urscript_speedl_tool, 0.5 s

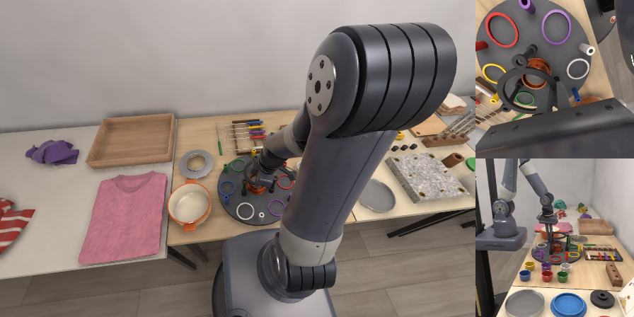R 75 628 337, -16 99 3, -16 0 -99, 11. Base. Head -7 54. Camera 764, 0 81 58, 100 0 0

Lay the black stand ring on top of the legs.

speedl(in_tool([0.001, -0.001, 0.009, 0.00, 0.00, 0.00]), a=5)
rq_move(255)
set_base([0.000, 0.000, 0.000])
set_head([0.00, 0.00])
